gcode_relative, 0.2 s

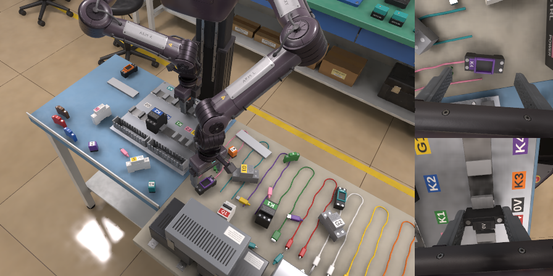R 229 40 845, 0 0 -100, -98 20 0, 53. L 507 238 881, 0 0 -100, 88 -47 0, 91. Base. Camera 1033 427 1813, -57 -21 -80, -40 92 4

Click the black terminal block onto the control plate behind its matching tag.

T1 G91 G1 X-0.3 Y0.2 Z-8.9 A0.2 B0.2 C0.0 S42.7
